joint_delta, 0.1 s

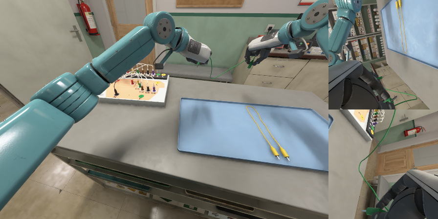R joints 102 46 -52 64 70 -73 -42, 713 -398 207, 39 -34 -86, 71 71 4, 1, tips 15 35 124, 16 56 126, 6 45 63. L joints 102 1 -60 66 79 -53 -73, 657 -140 227, 77 -32 -56, 38 92 0, 0, tips 15 -36 124, 16 -57 125, 7 -45 63. Torso joints 192. Base. Head 0 43. Camera 202 -1 390, 73 0 -68, 0 -100 0

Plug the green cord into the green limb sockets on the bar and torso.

R500501500504499499503499t502515495i502484493m500500501 L500502500504499500502499t502489497i502511496m500500500 B526552537 E501500
